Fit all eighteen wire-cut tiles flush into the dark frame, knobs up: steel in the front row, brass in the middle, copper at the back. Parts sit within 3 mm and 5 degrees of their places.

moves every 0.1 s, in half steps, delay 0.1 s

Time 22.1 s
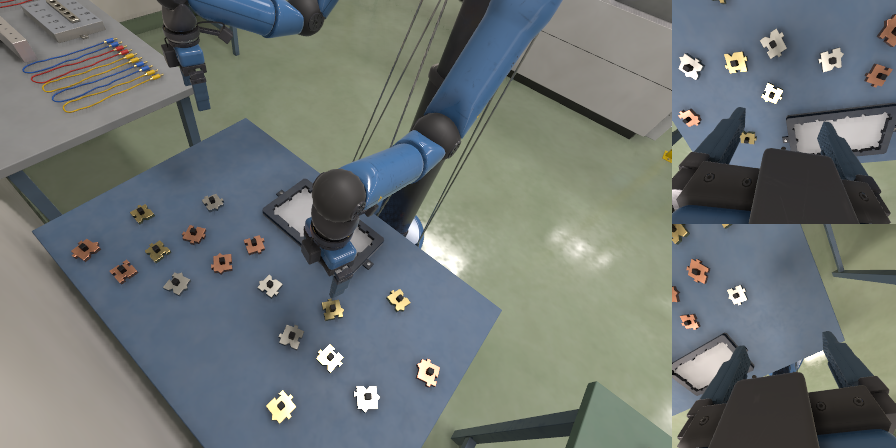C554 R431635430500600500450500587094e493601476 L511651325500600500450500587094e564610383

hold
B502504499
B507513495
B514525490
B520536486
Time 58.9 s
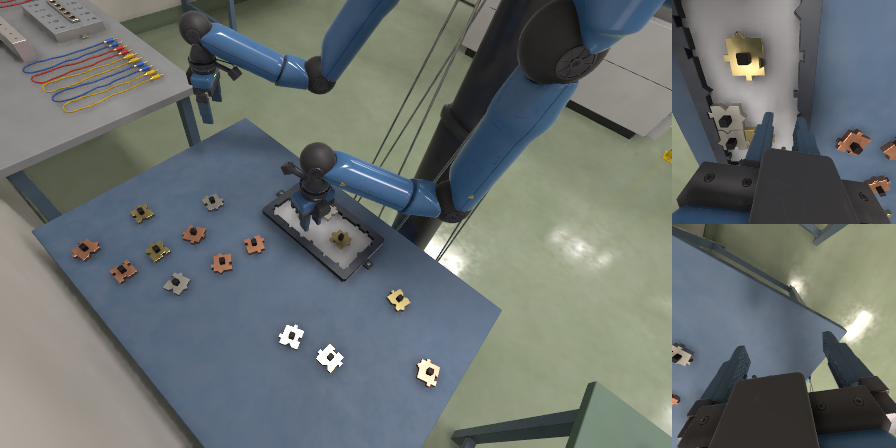C554 R429670461500600500505500600094e505635466 L506685373500600501417500444027e584644370

L518500399497558500500
L518502399497556500500
L518502399497556500500
L516500397498558499500
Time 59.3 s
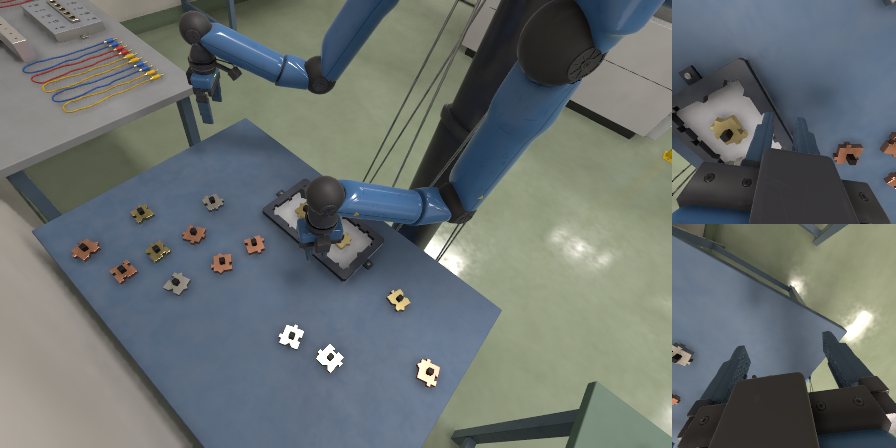C554 R429670461500600500505500600094e505635466 L510685351500600501401500484027e586644370

L518500396498558499500
L516500397497556500500
L518500399497556500500
L516500397497556500500
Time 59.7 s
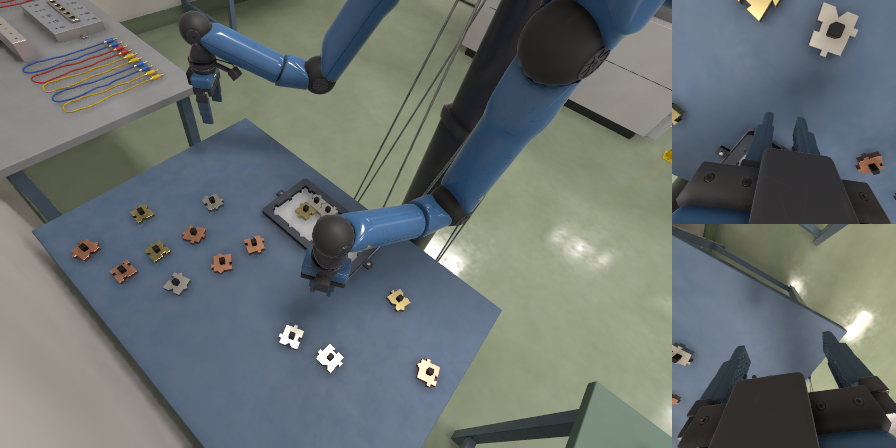C554 R429670461500600500505500600094e505635466 L514685328500600501404500527027e581643367

L518500399497552500500
L517502403498544499500
L514506416498530499500
L511510432497516500500
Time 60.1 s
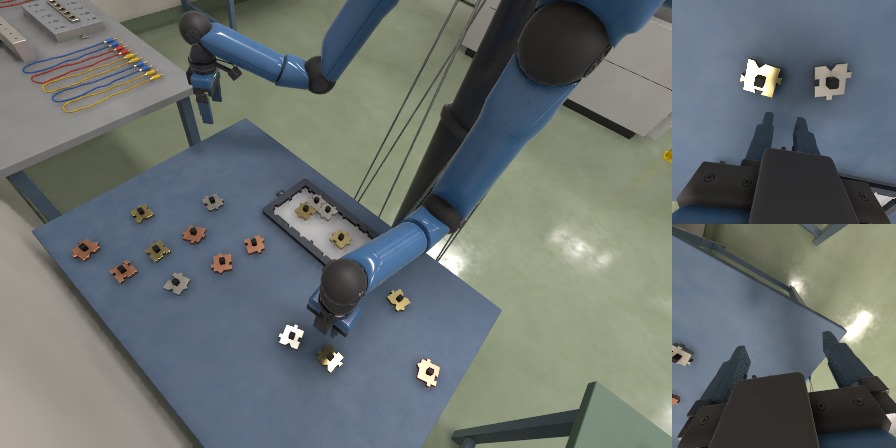C554 R429670461500600500505500600094e505635466 L518685306500600501421499561027e575642359

L505516455497508500500
L503518477
L502510488
hold
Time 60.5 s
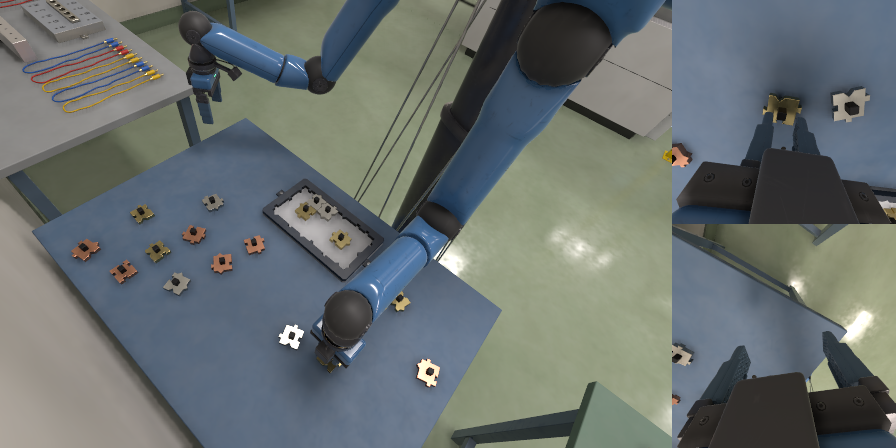C554 R429670461500600500505500600094e505635466 L520688296500600500426500568027e573641355

L500500500
hold
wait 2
L502512501
L502524501500500500495
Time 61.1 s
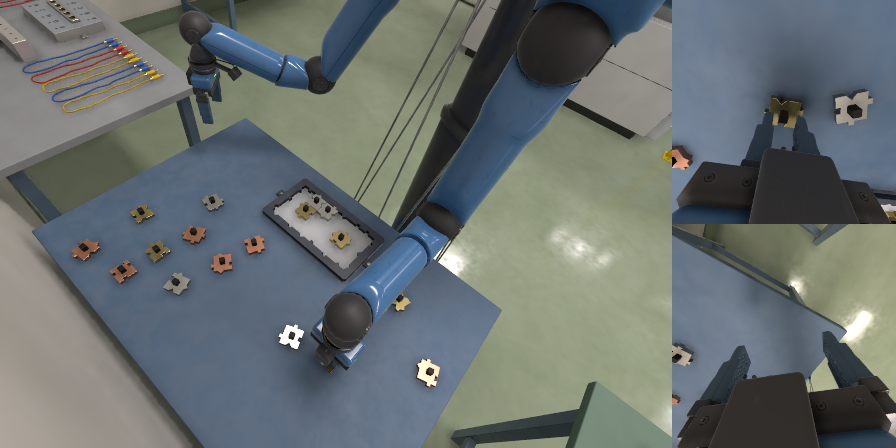C554 R429670461500600500505500600094e505635466 L520689295500600500426500567027e573641354

L502528501
L500522500
L500512500
hold
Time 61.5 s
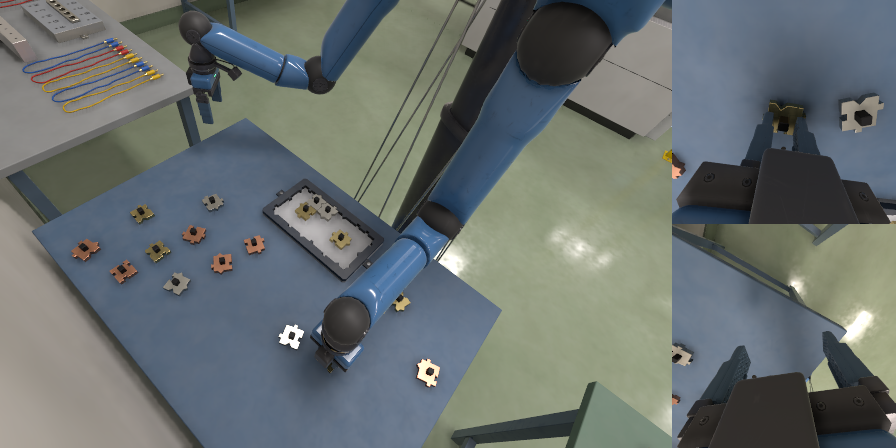C554 R429670461500600500505500600094e505635466 L520695295500600500426500567023e573641355

L500500500
L500500500500500500477
hold
hold
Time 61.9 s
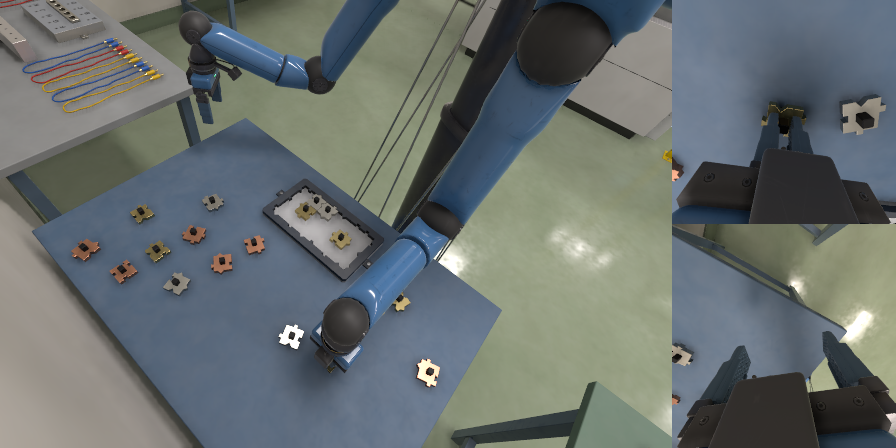C554 R429670461500600500505500600094e505635466 L520695295500600500426500567012e573641355

hold
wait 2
L502474501
L501448506500498500500
L493432528500492500500
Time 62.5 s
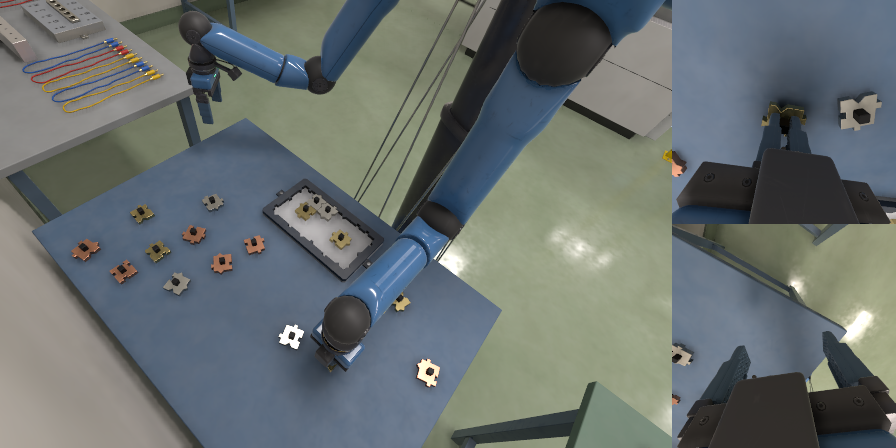C554 R429670461500600500505500600094e505635466 L520691296500600500426500567012e573641355

L486430558501484498500
L480452582501470498500
L476480599500460500500
L475496606500454500500
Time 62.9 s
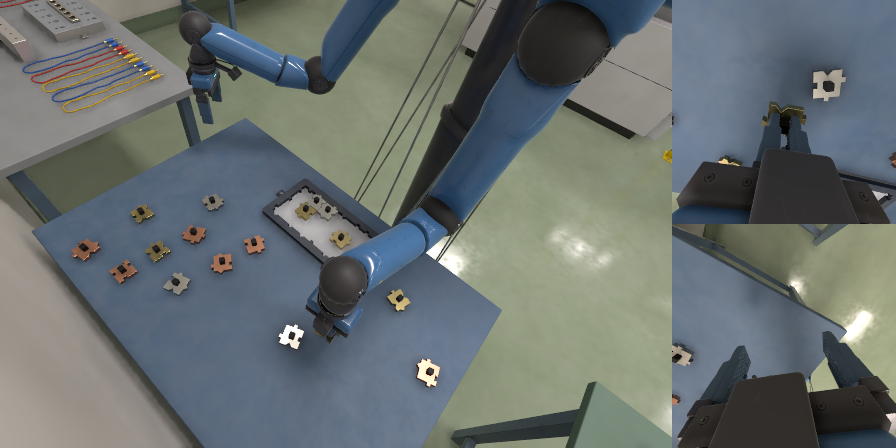C554 R429670461500600500505500600094e505635466 L517680307501600500418501557012e574642359

L475500606502450501500
L475500606502448501500
L475498606502446501500
L475500606502446501500
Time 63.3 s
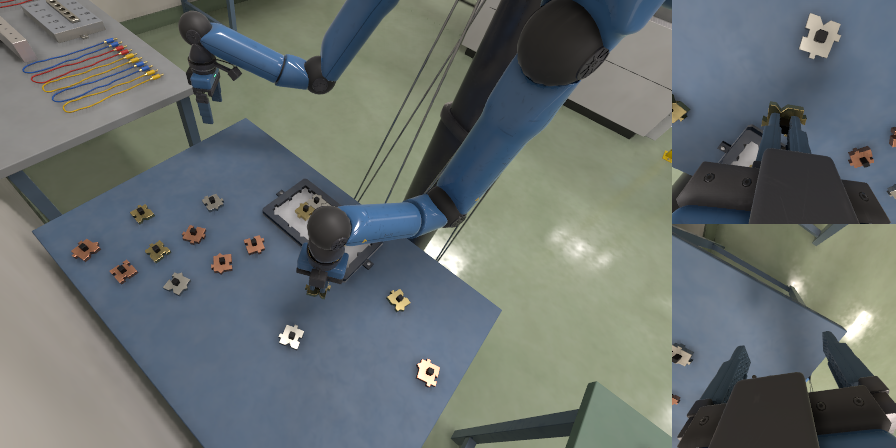C554 R429670461500600500505500600094e505635466 L511679333501600499402501518012e579643366

L475500606502448501500
L475500606503448500500
L475498606503448500500
L473498607500448500500
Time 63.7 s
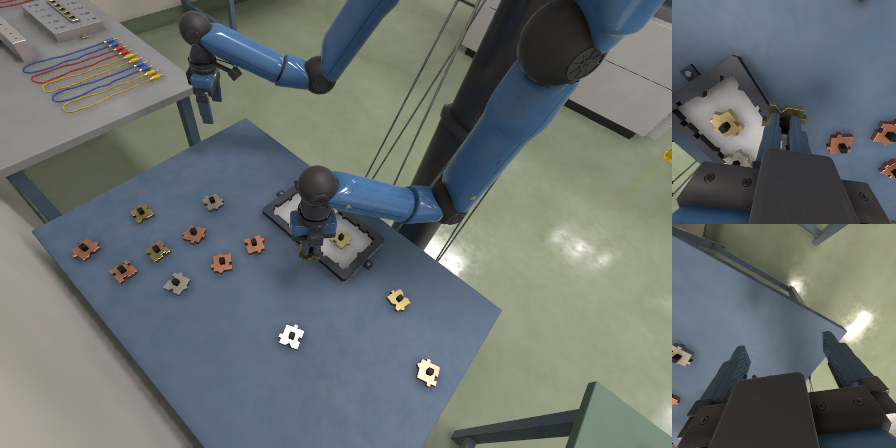C554 R429670461500600500505500600094e505635466 L506679353501600500402500482012e581643369

L474500608500448500500
L475500606502448501500
L474500605502450501500
L474502605502458501500
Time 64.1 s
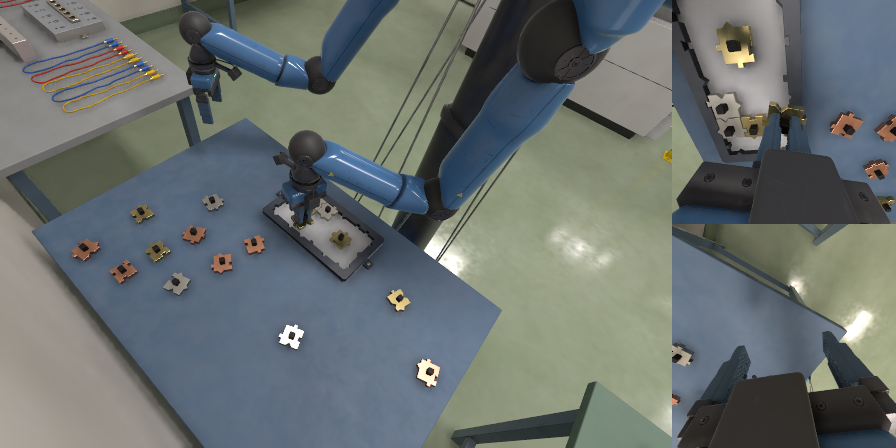C554 R429670461500600500505500600094e505635466 L499680380501600499419500442012e576643371

L476506602502468501500
L480522582502480501500
L486536558502488501500
L494538529
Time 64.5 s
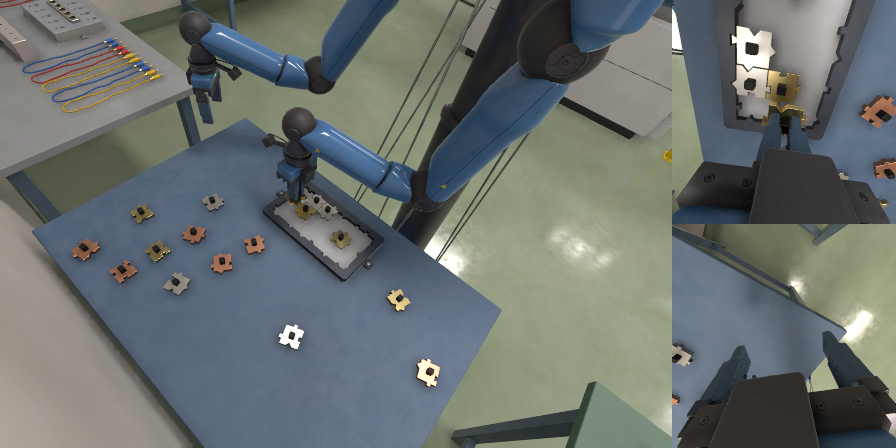C554 R429670461500600500505500600094e505635466 L494683399500600500433500426012e569642375

L498532509
L500518500
hold
hold
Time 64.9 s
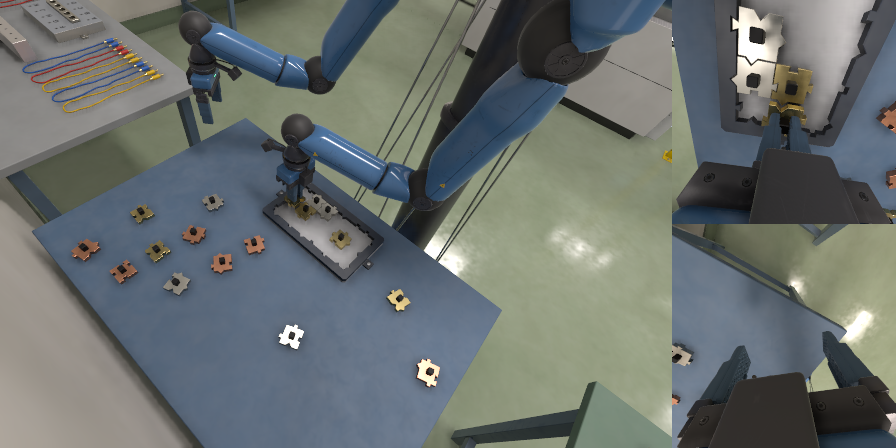C554 R429670461500600500505500600094e505635466 L494689401500600500434500425012e569642376

hold
L500502500
L500506500
L500510500
L503512500
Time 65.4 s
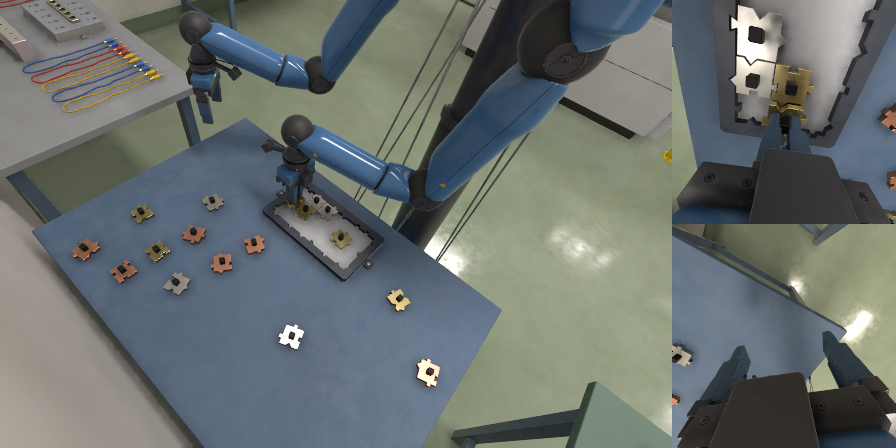C554 R429670461500600500505500600094e505635466 L494690401500600500434500425012e569642376

L502514501
L500514500
hold
hold
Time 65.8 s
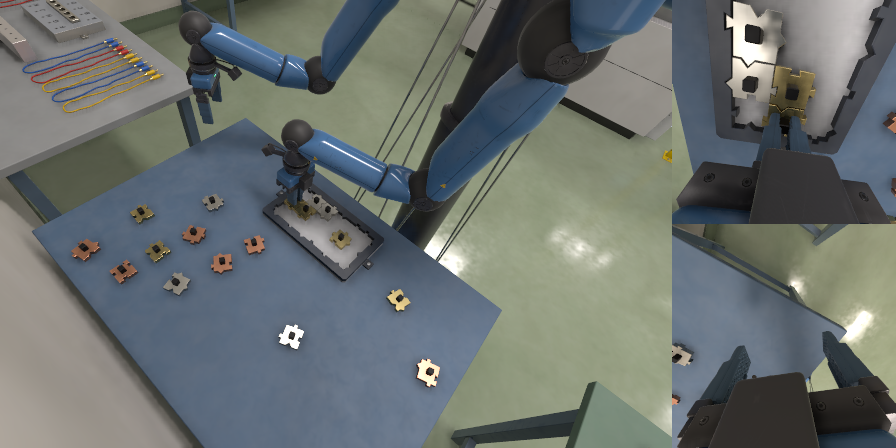C554 R429670461500600500505500600094e505635466 L494693401500600500434500425012e569642376

L500500500498500499515
hold
hold
hold
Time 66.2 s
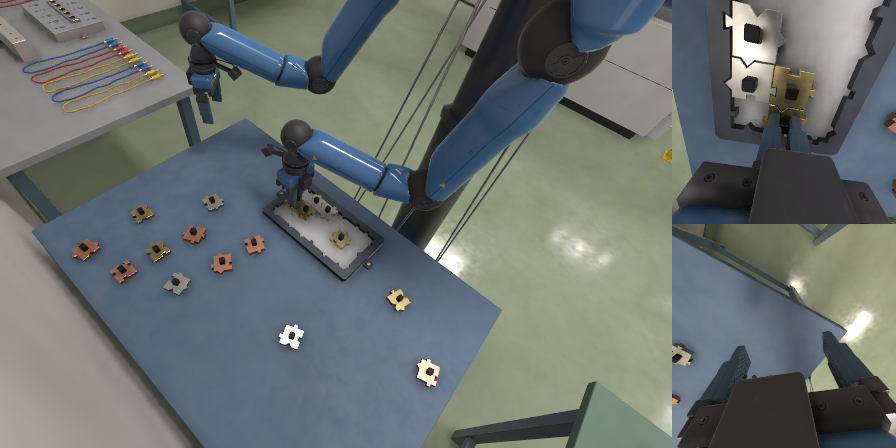C554 R429670461500600500505500600094e505635466 L494693401500600500434500425012e569642376

hold
hold
hold
hold
L500478497
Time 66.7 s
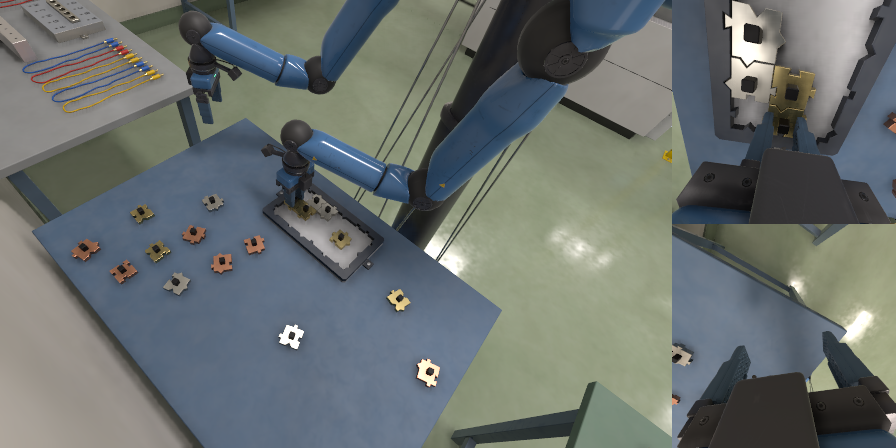C554 R429670461500600500505500600094e505635466 L494693401500600500434500425027e569642376

L492460491500506500500
L472462467500526500500
L455474445501548498500
L451486440501564498500
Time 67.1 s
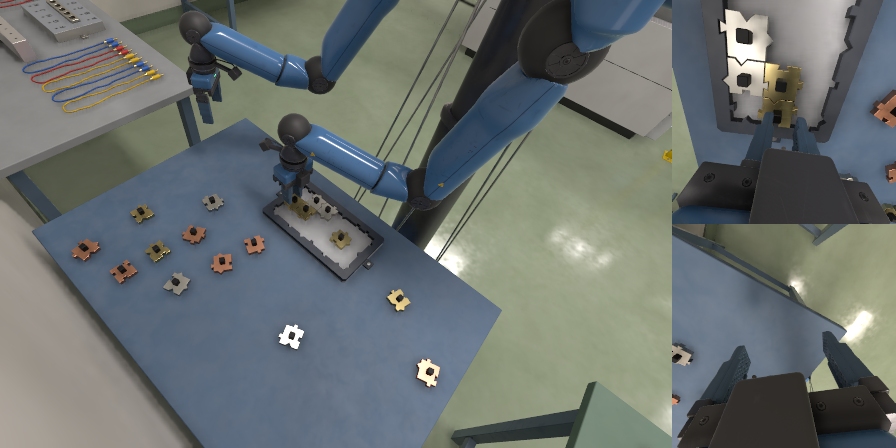C554 R429670461500600500505500600094e505635466 L492688400500600500430500428027e566641376

L453494444500574500500
L456498446499578502500
L458500447499580502500
L456500449500580500500
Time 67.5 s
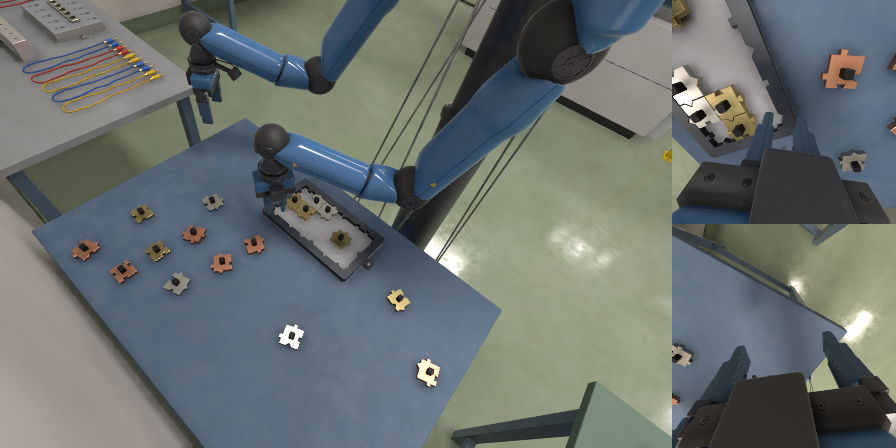C554 R429670461500600500505500600094e505635466 L481685387501600500404501471027e558639374

L458498447500578500500
L458498447500578500500
L456500449499578502500
L455500448499578502500
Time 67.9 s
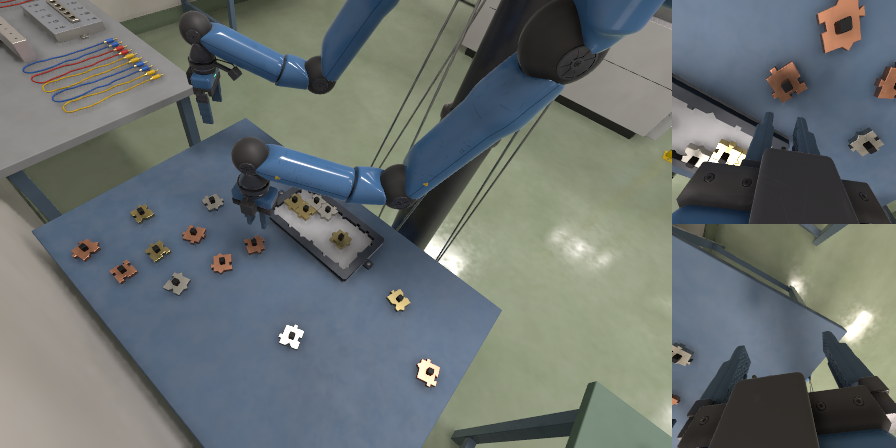C554 R429670461500600500505500600094e505635466 L472685375501600500405501531027e550636371

L458498447500578500500
L456498446500578500500
L456500446499576502500
L458504447499560502500
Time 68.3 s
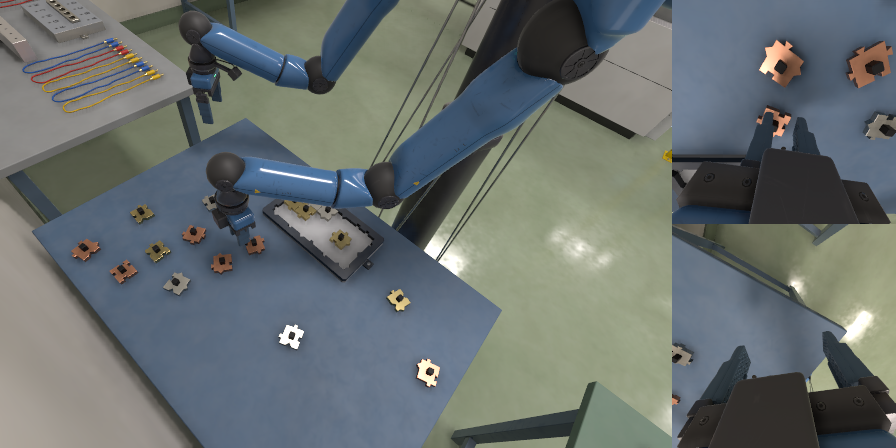C554 R429670461500600500505500600094e505635466 L461685361500600500446500584027e540631367

L463510454500540500500
L474516469500522500500
L487518481499508502500
L495510493499502502500
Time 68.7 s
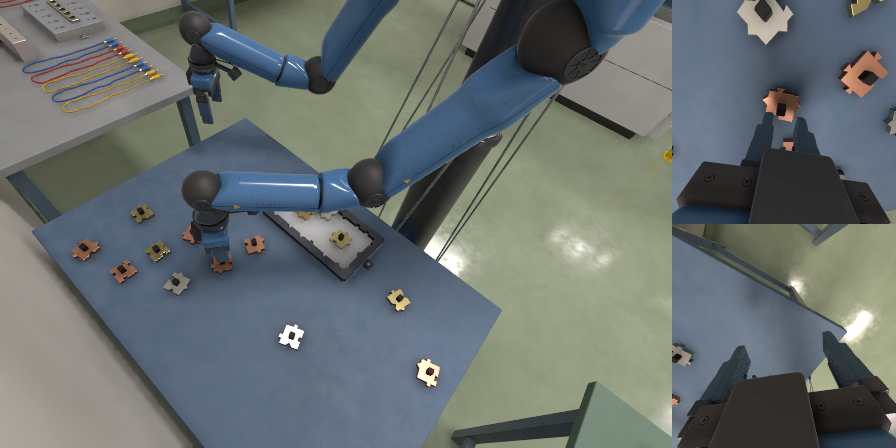C554 R429670461500600500505500600094e505635466 L453688351500600500477500597027e532625362

hold
hold
hold
L502514501
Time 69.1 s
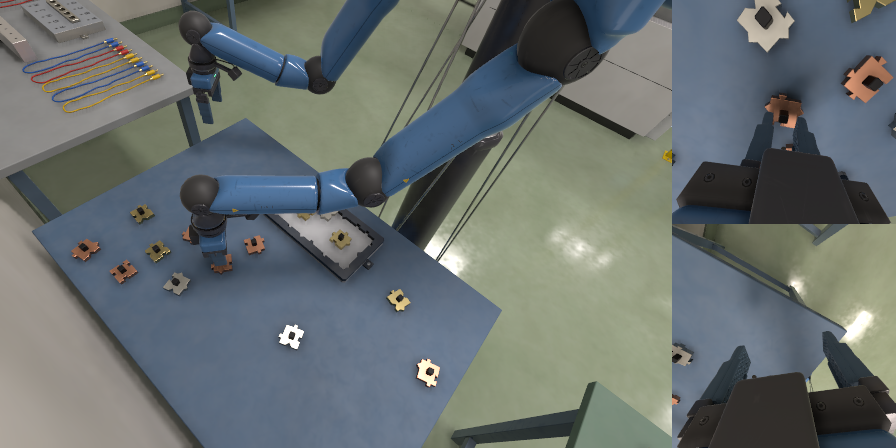C554 R429670461500600500505500600094e505635466 L452689350500600500478500597027e531625362

L502526501500500500495
L500526500
L500520500
L503512500
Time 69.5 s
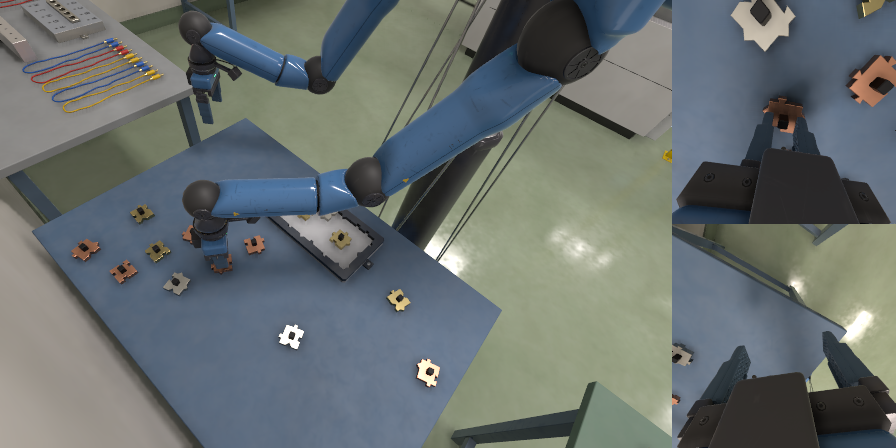C554 R429670461500600500505500600094e505635466 L452693351500600500478500597024e531624362

hold
L500500500
L500500500500500500477
hold
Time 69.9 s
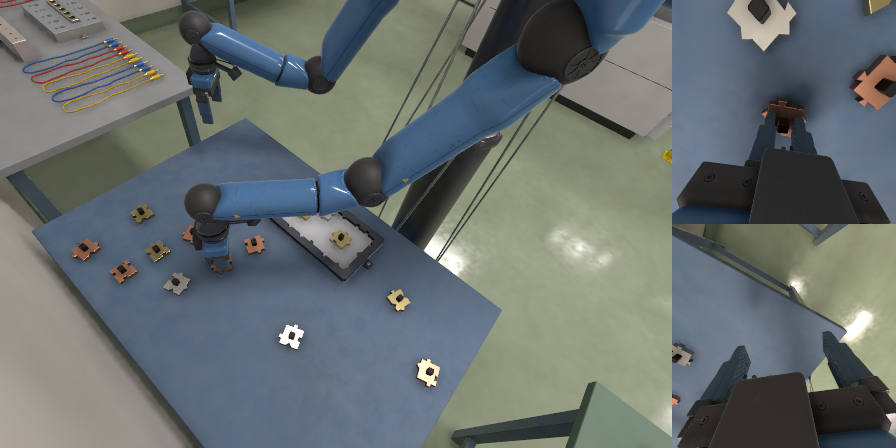C554 R429670461500600500505500600094e505635466 L453695351500600500477500597022e531624362

hold
hold
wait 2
L500476500
L504452501500494500500
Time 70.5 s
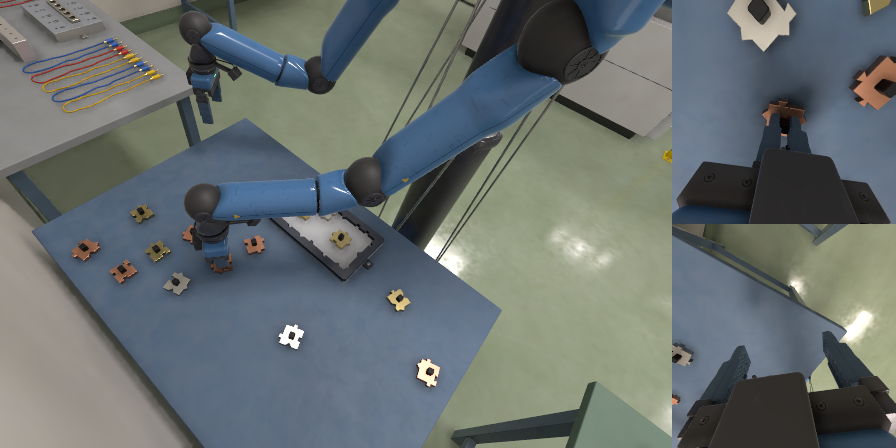C554 R429670461500600500505500600094e505635466 L452695351500600500477500597012e531624362

L520434511500472500500
R502498501 L539432522501450498500
L553452530501432498500
L559476532500422500500
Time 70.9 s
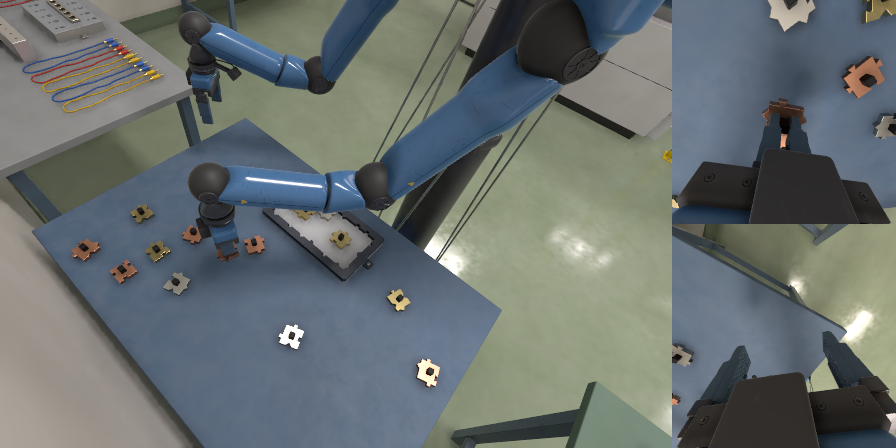C554 R429670461500600500505500600094e505635466 L458681354500600500452500588012e536628363

L560492534500420500500
L560496534501418498500
L560498534501418498500
L562500532500420500500
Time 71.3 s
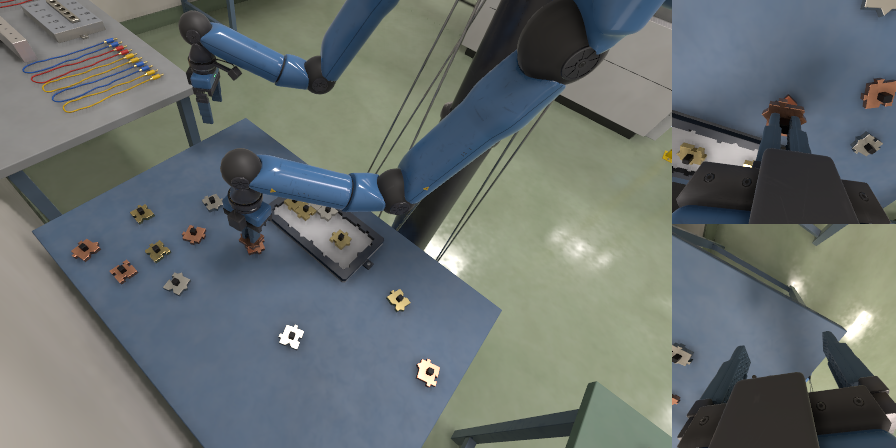C554 R429670461500600500505500600094e505635466 L472679361500600500410500543012e548635367

L562500535500420500500
L562498535500418500500
L560498534501418498500
L562500532501420498500
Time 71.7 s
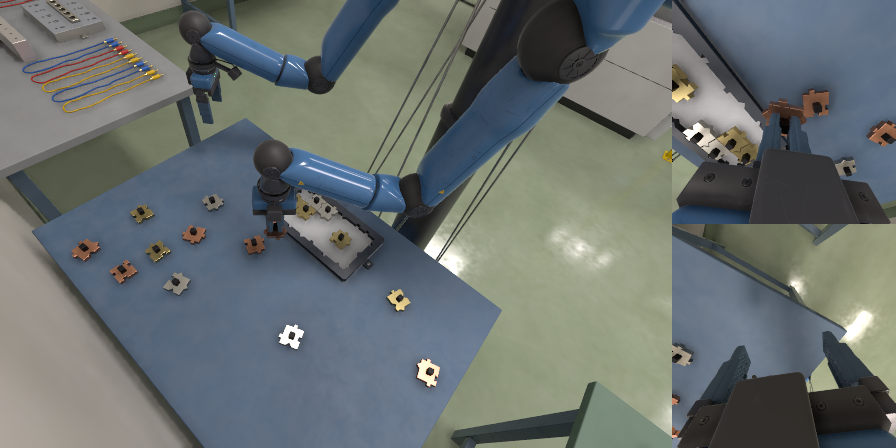C554 R429670461500600500505500600094e505635466 L485680369500600500402500482012e561640369

L565504535498422499500
L565510535498426499500
L554524529500446500500
L539536522500468500500
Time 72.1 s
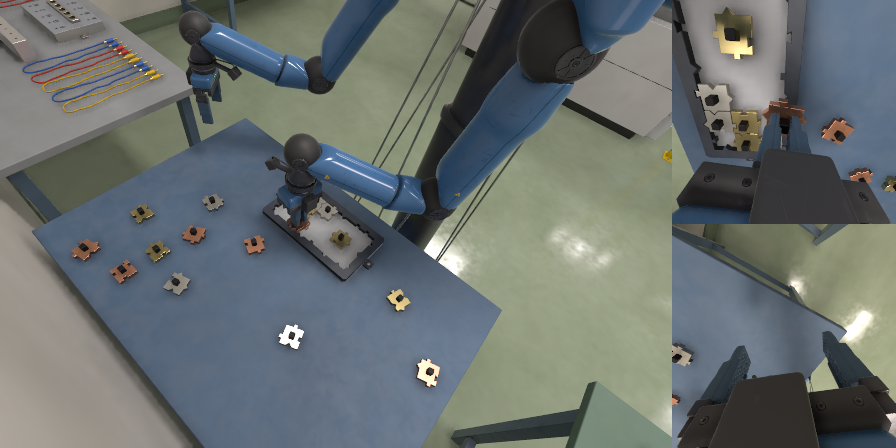C554 R429670461500600500505500600094e505635466 L497681376500600500424500435012e574643371

L521536512501486498500
L506530502
L500516500
hold
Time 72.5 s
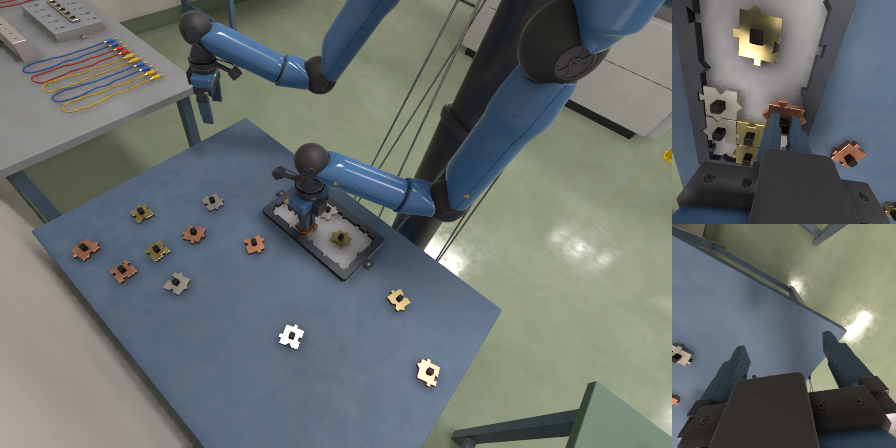C554 R429670461500600500505500600094e505635466 L503689379501600500434501425012e581643370

hold
hold
hold
L500502500
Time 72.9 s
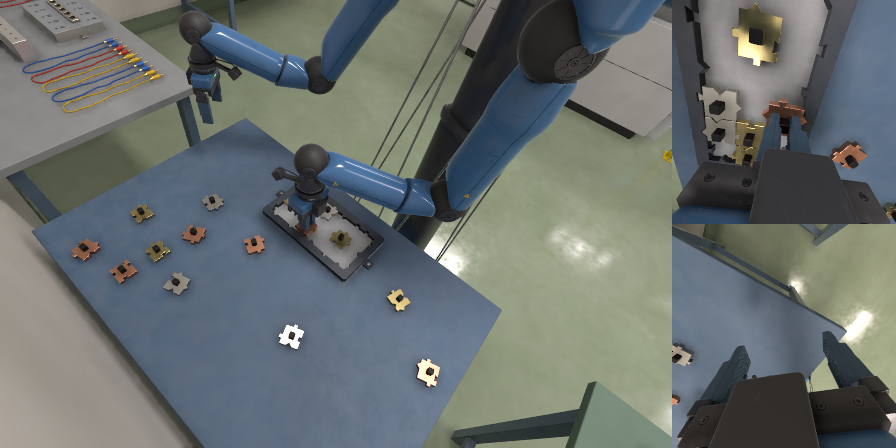C554 R429670461500600500505500600094e505635466 L503689379501600500434501425012e581643370

L500506500
L500508500
L500510500
L503512500
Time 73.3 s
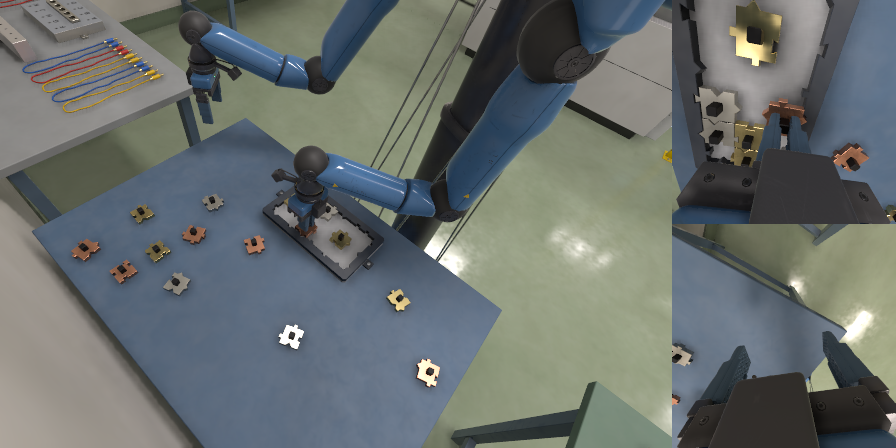C554 R429670461500600500505500600094e505635466 L503691379501600500434501425012e581643370

L503512500
L500506500500500503500
hold
L500500500500500500500
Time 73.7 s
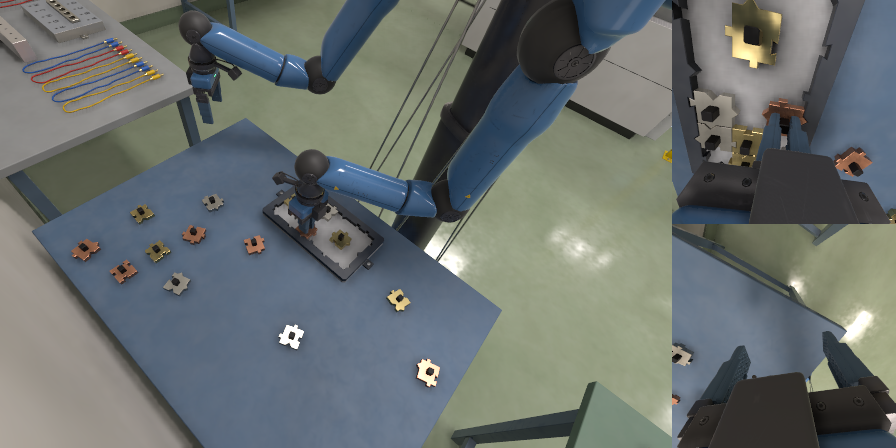C554 R429670461500600500505500600094e505635466 L503693379500600500434500425012e582644370

hold
L500500500500500500515
hold
hold
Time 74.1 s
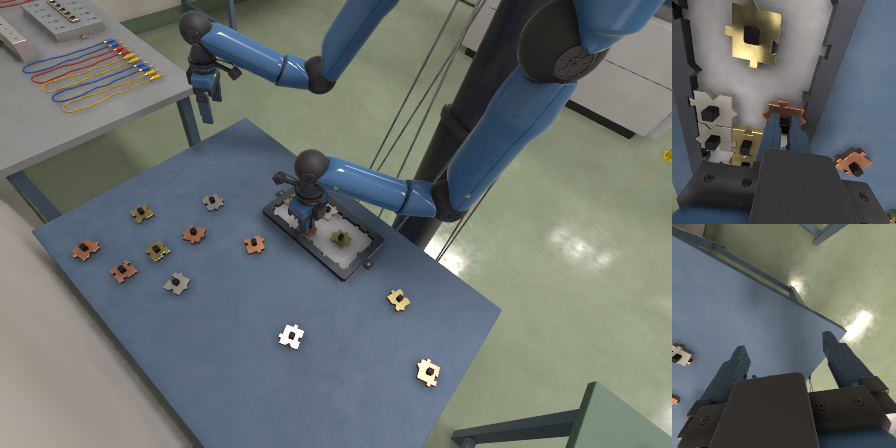C554 R429670461500600500505500600094e505635466 L503693379501600500434500425012e582643370

hold
hold
hold
L498482499
L493464497500502500500
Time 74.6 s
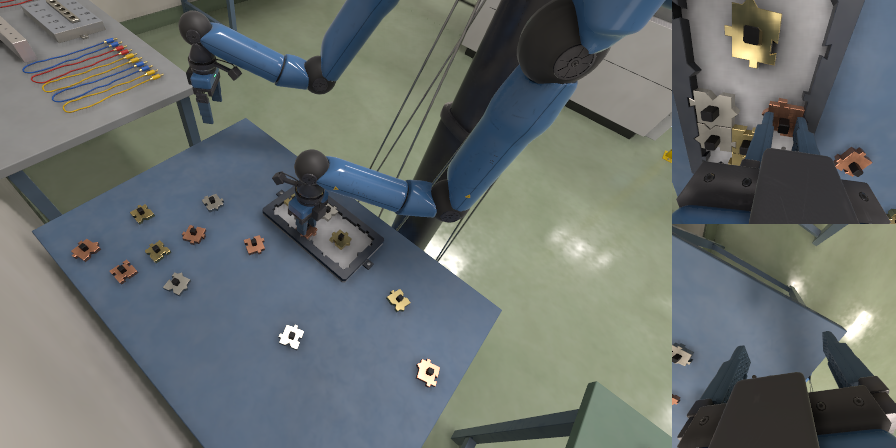C554 R429670461500600500505500600094e505635466 L503693379500600500434500425027e582644370

L466462488500510500500
L439470476500520500500
L422482470500528500500
L416494467500534500500
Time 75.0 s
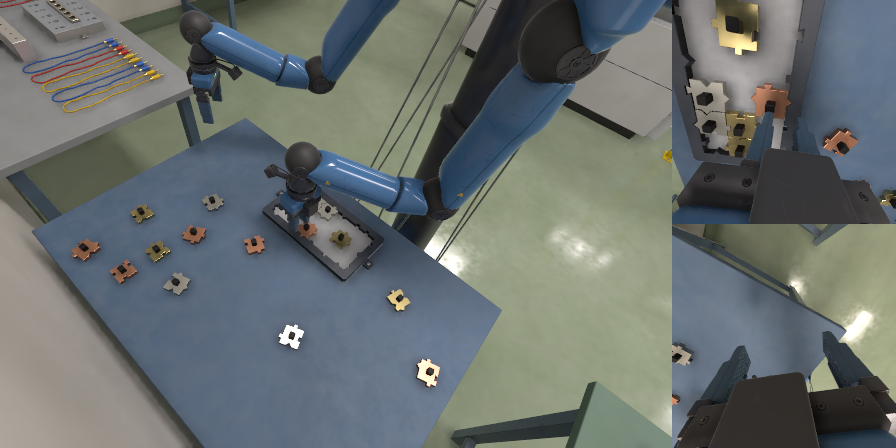C554 R429670461500600500505500600094e505635466 L496686376500600500428500430027e574643371

L418500467500534500500
L426502471499530502500
L438504475499524502500
L451508481499516502500
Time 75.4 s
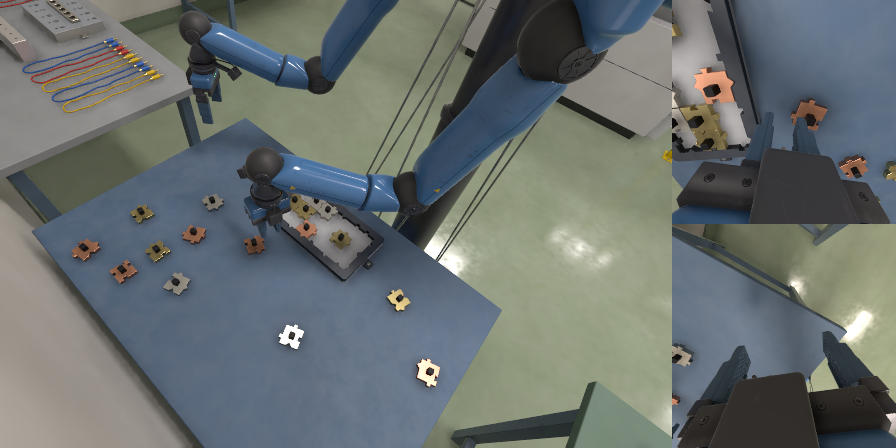C554 R429670461500600500505500600094e505635466 L478686368500600500413501450027e557639369

L469514488499508502500
L485518493500504500500
L494510498
L498502499
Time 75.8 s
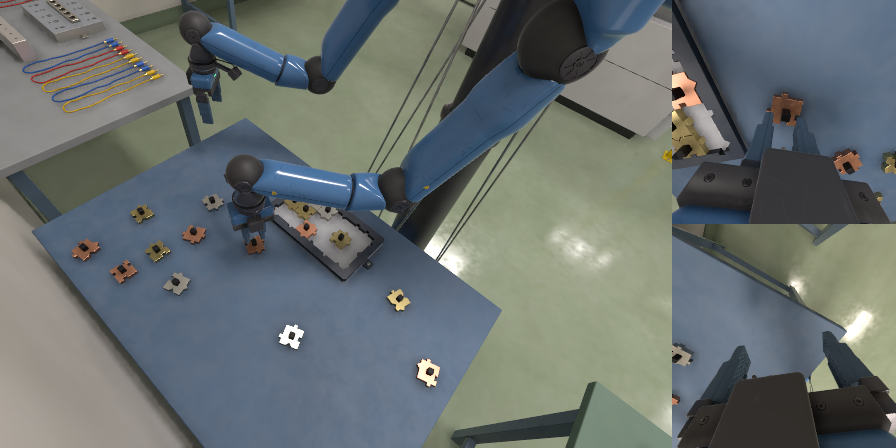C554 R429670461500600500505500600094e505635466 L470689365501600500409501458027e549636368

hold
hold
L502512501
L502526501500500500495
L500528500
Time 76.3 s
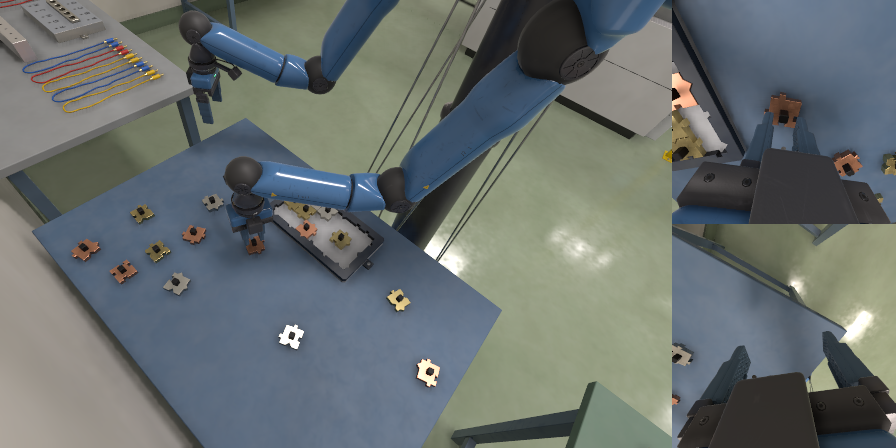C554 R429670461500600500505500600094e505635466 L470690365500600500409500458027e549636368

L500522500
L500512500
hold
hold
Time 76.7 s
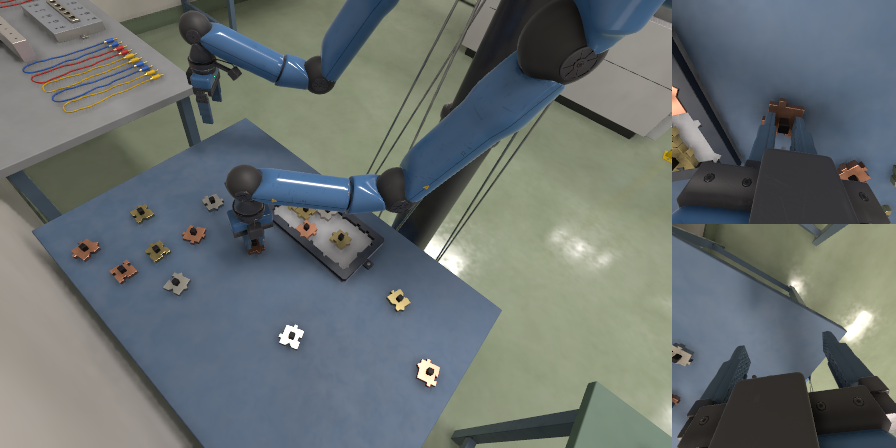C554 R429670461500600500505500600094e505635466 L470695365501600500409501458022e549636368

L500498500500500503477
hold
hold
hold
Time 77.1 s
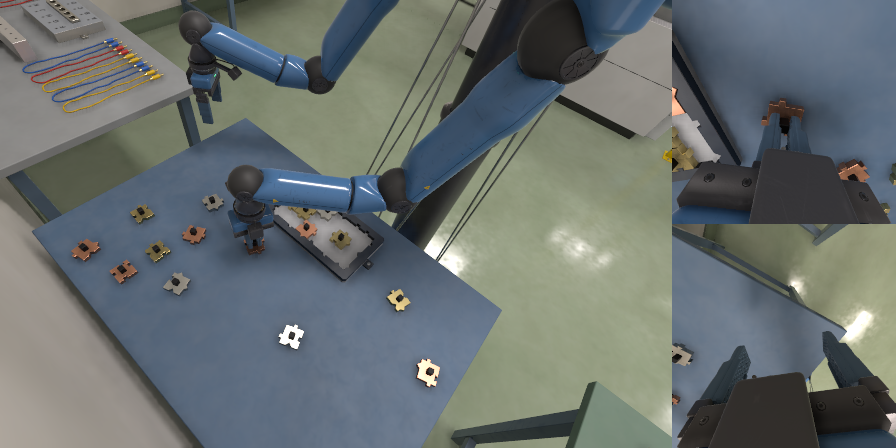C554 R429670461500600500505500600094e505635466 L470695365499600500409499458012e550636368

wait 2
L503480500
L503458503500504500500
L512440510500526500500
L526432521500550500500
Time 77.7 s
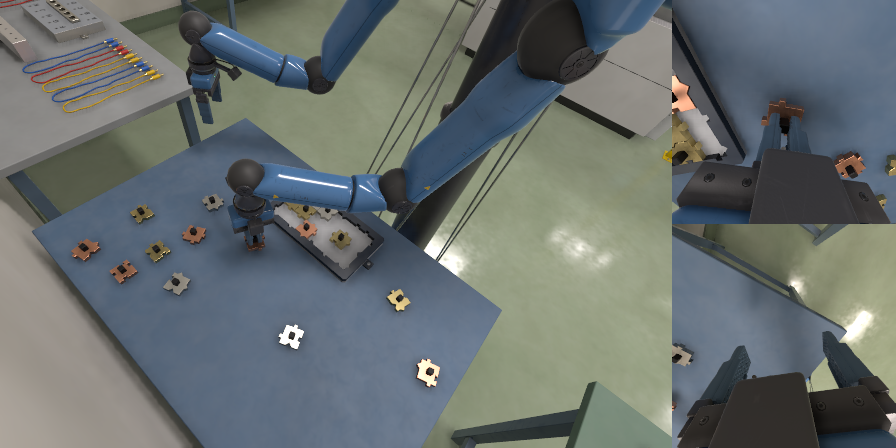C554 R429670461500600500505500600094e505635466 L470689366499600500408499462012e550636368

L542448534500564500500
L553470543501570498500
L557486547501574498500
L559496548500576500500
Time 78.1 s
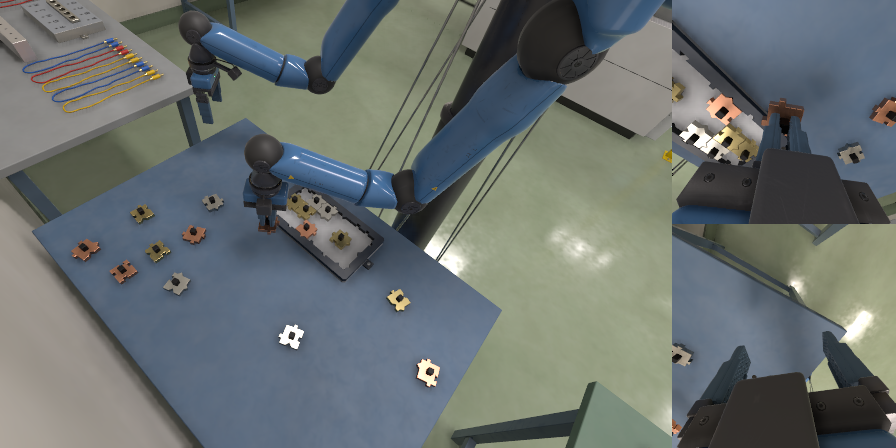C554 R429670461500600500505500600094e505635466 L480679373499600501401499511012e557639370

L559506548500574500500
L556512545500568500500
L543524535500548500500
L529536524500528500500
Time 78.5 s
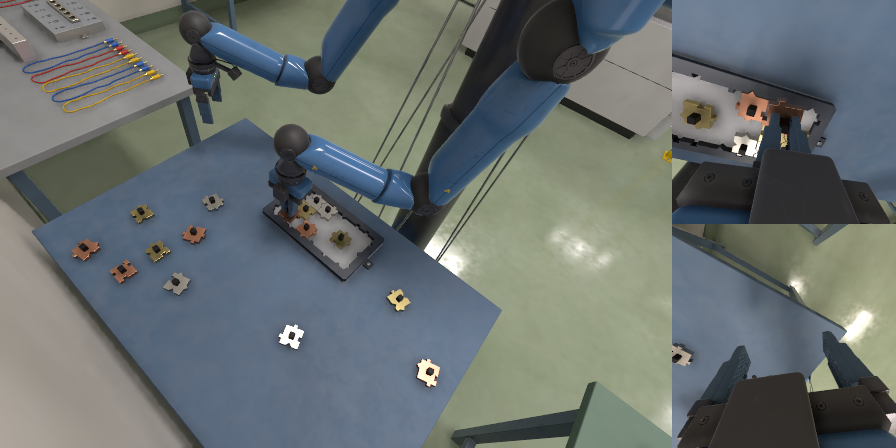C554 R429670461500600500505500600094e505635466 L492682384499600501420499560012e568642372

L514536511501512498500
L503528503
L500514500
hold
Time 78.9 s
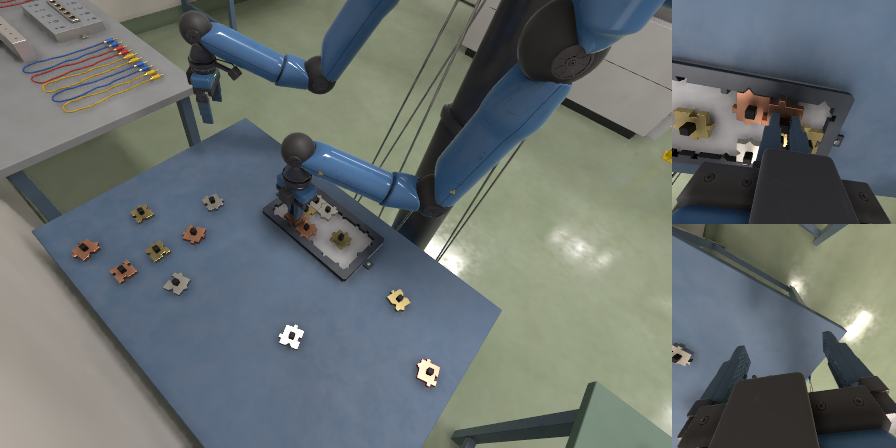C554 R429670461500600500505500600094e505635466 L495689386500600501425499567012e573643372

hold
hold
hold
L500502500
L498504499499500502500
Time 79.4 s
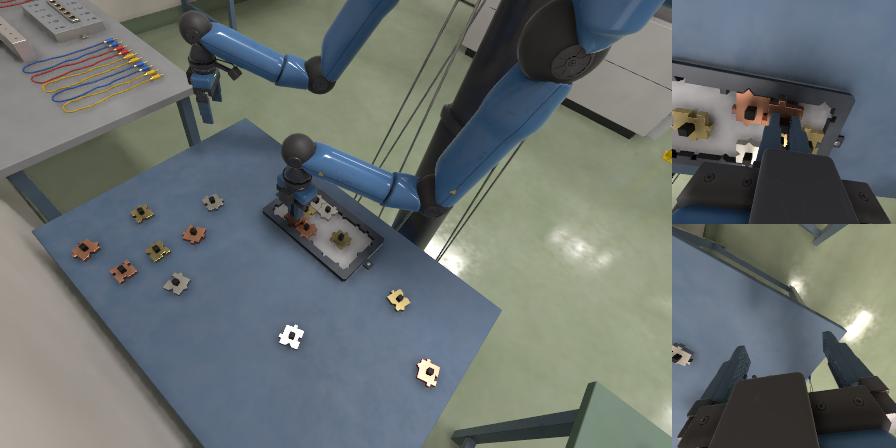C554 R429670461500600500505500600094e505635466 L495689386500600501425499566012e573643372

L498508499
L500512500
L502514501
L502510501
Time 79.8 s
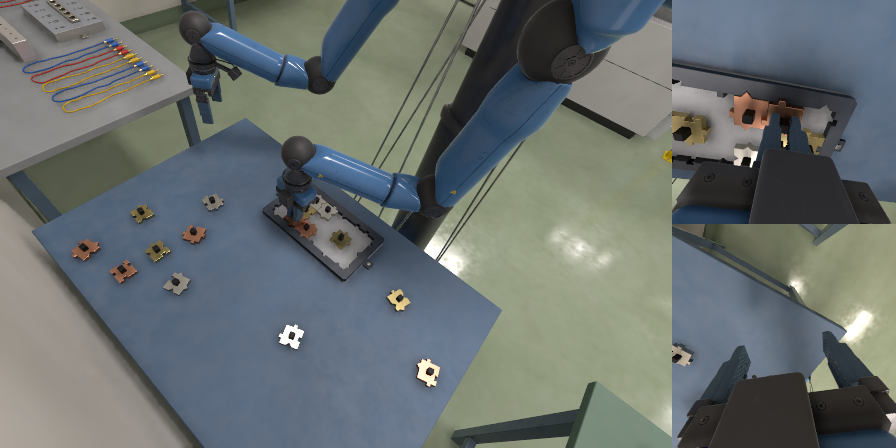C554 R429670461500600500505500600094e505635466 L495691386499600501425499566012e573643372

L500504500
L500500500
hold
hold
L500500500500500500515
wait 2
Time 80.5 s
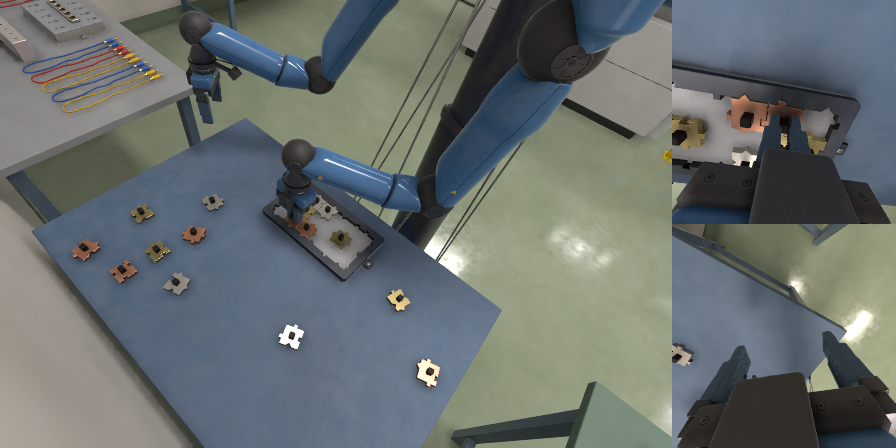C554 R429670461500600500505500600094e505635466 L495693386500600501425499566012e573643372

hold
hold
hold
hold
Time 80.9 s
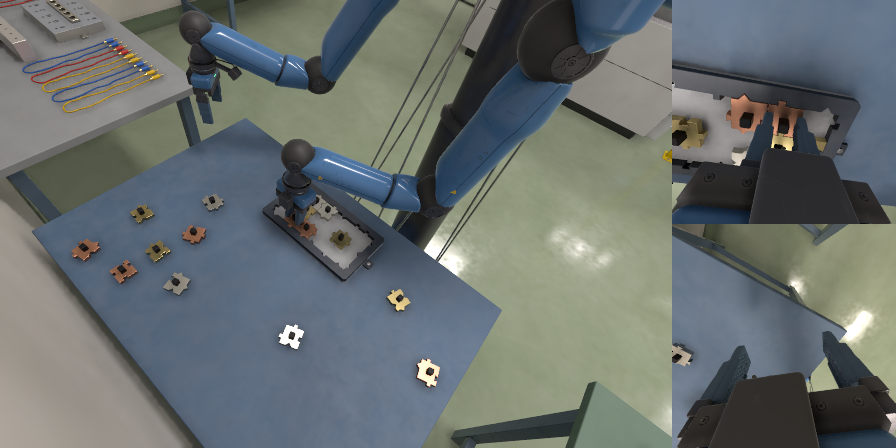C554 R429670461500600500505500600094e505635466 L495693386499600501425499566027e573643372

hold
L504478495
L509458486500502500500
L521460455500506500500
L536474424500510500500
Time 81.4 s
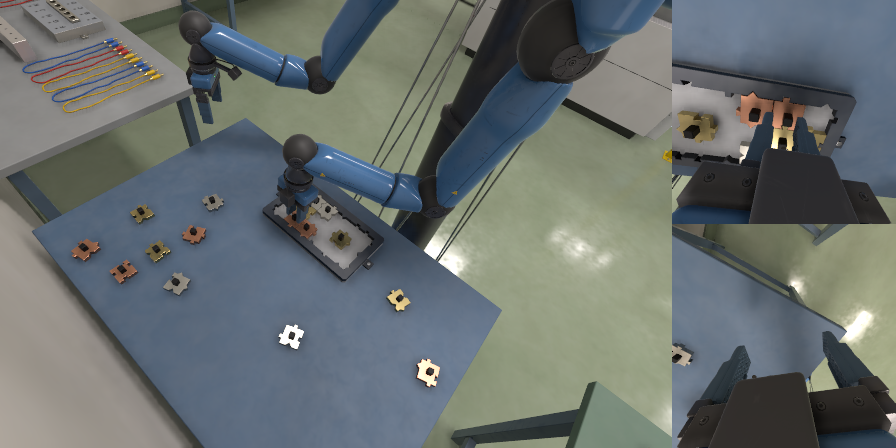C554 R429670461500600500505500600094e505635466 L495688385499600501426499567027e574643372

L546488409500518500500
L550498407498526499500
L553500406498532499500
L554500408498536499500
